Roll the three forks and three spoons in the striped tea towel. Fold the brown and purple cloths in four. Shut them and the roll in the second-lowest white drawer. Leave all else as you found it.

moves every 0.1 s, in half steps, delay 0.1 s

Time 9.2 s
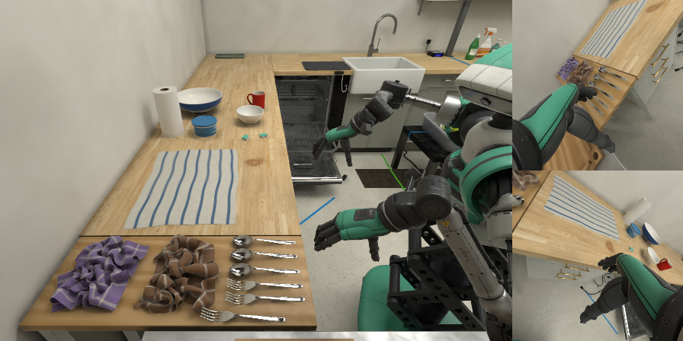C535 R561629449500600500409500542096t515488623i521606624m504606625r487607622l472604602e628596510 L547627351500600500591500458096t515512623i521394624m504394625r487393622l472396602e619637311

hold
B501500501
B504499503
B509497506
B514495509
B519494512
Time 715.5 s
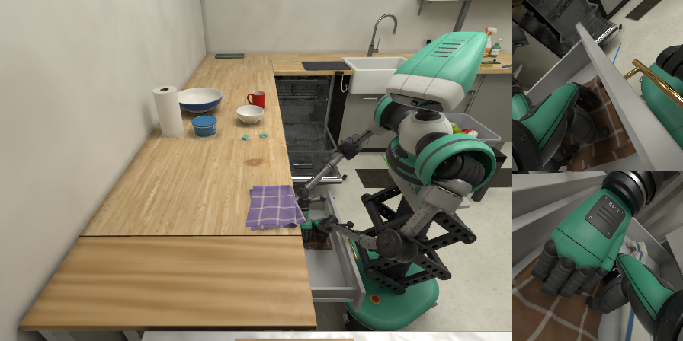C535 R557770489500600500499500400047t515516624i522578625m504577625r487578621l473580609e614680551 L580771489500600500499500400046t515484624i521423625m504423625r487422622l472420609e610682398

hold
Rt500502500
R501500499t500501500i500501500m501502501r500501500l500501500 L500500497t500501501i500499501m500499500r500499500l500499500
R503484500 L501484496i500498501m500498500
R503464500t499500499 L501464496
R500438500500502500500t499499500 L500438492
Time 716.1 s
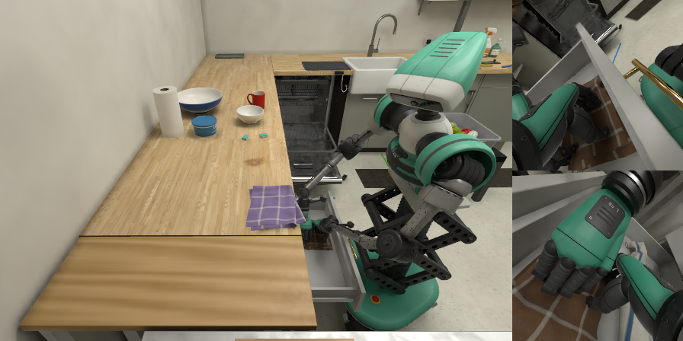C535 R557769489500600500499500400047t515517625i521578625m504579626r487578621l473581609e614679552 L580770488500600500499500400048t515485625i521422626m504422625r487422622l472419609e610682397

R500422500501502499500m499500499 L498422482
R500416500t500499500m499499499 L496416469t500499500
R500418500 L495418458499500499500
R500420500 L495420449
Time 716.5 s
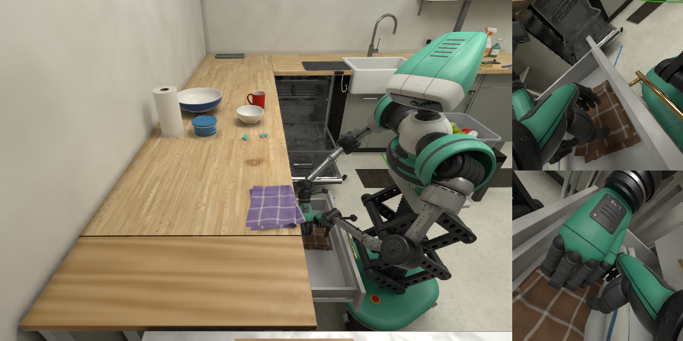C535 R557754489500600500498500400048t515516624i521578625m504579625r487578621l473581609e615675560 L580755484500600500499500400049t515485625i521421626m504421625r487422622l472419609e610678388

R501422499500500500500 L495422446
R503426497 L493424445
R506428497 L491426442
R508428494e492476523 L490430440
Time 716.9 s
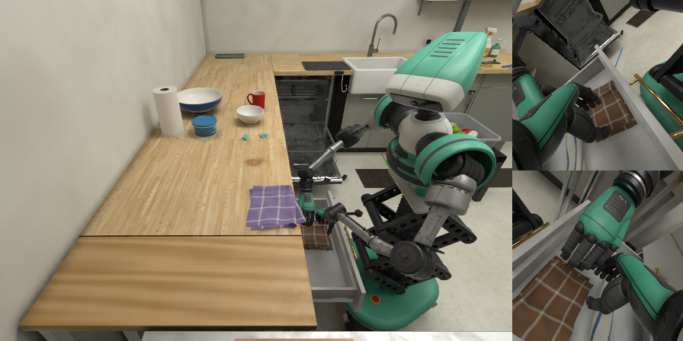C535 R557738489500600500498500400048t515516624i521578625m504578625r487578621l473581609e615671567 L579739473500600500499500400049t515485625i521421626m504421625r487422622l472419609e610671375

R508428494 L490430437
R510430493 L487430437
R510430493 L486428441
R510428493 L486426447
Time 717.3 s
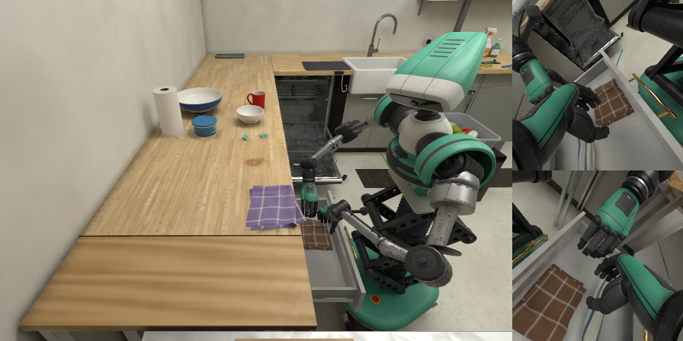C535 R559723487500600500498500400048t515516624i521578625m504578625r487578621l473581609e614666571 L577724460500600500499500400049t515485625i521421626m504421625r487422622l472419609e612661363

R507426493 L485424451
R507424493 L484422455
R505422491 L484418461
R507420490 L484416464e503450476
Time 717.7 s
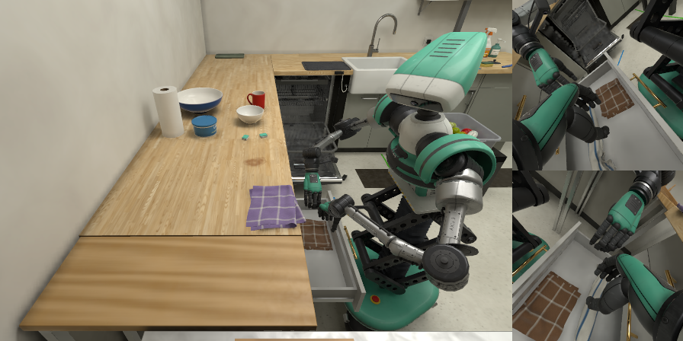C535 R561707486500600500498500400048t515516624i521578625m504578625r487578621l473581609e612663573 L573708450500600500499500400049t515485625i521421626m504421625r487422622l472419609e615651355

R505418491 L482414464
R505418491 L480412465
R505418488 L479412470500500500500
R504418487 L476412473
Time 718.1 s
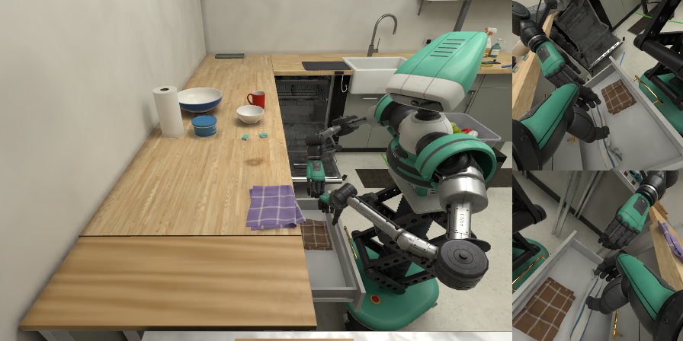C535 R562691484500600500498500400048t515516624i521578625m504578625r487578621l473581609e608659573 L569690442500600500499500400049t515485625i521421626m504421625r487422622l472419609e616641351

R504420487 L473414473
R502424486 L471418476
R501424484 L467422480
R496424480 L460422482
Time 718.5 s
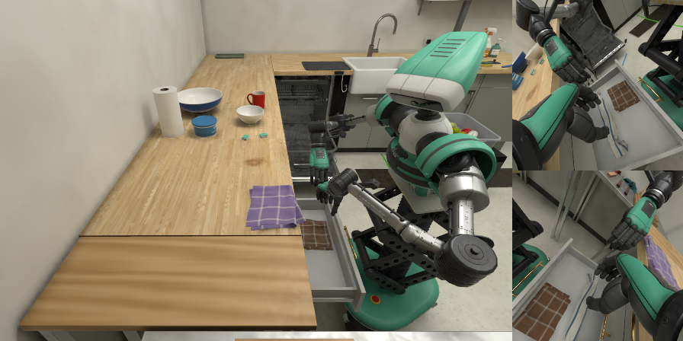C535 R563674481500600500498500400048t515516624i521578625m504578625r487578621l473581609e602655571 L564672437500600500499500400049t515485625i521421626m504421625r487422622l472419609e614636350

R489424476 L451420482
R478426471 L441422484
R470430467e449460458 L433426487e442486534
R466440466e453462457 L426442492
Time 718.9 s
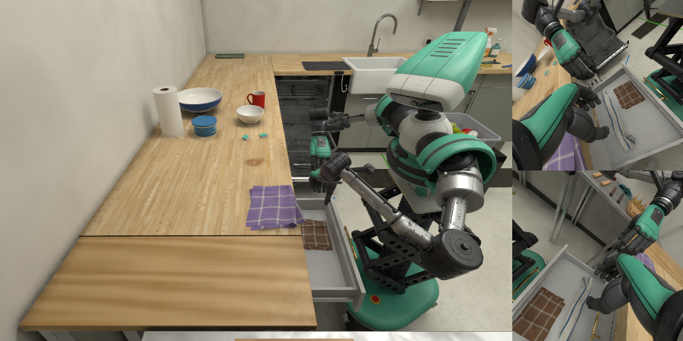C535 R561658476500600500498500400048t515516624i521578625m504578625r487578621l473581609e593649565 L554656433500600500499500400049t515485625i521421626m504421625r487422622l472419609e607635354

R462454465501500501500 L423458495
R457470464 L418478501
R452482464 L412490504
R446488464 L406498511
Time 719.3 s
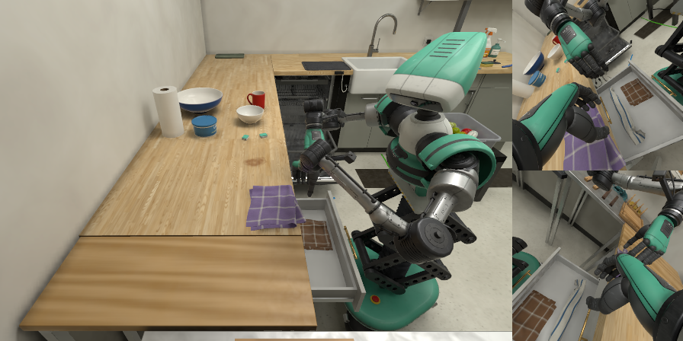C535 R553648468501600501499501400048t515516624i521578625m504578625r487578621l473581609e584642555 L538646432501600500499500400049t515485625i521421626m504421625r487422622l472419609e594633362

R439490463 L402498515
R436492460 L402500521
R433494457 L406500522500500503500
R434498450 L418504528
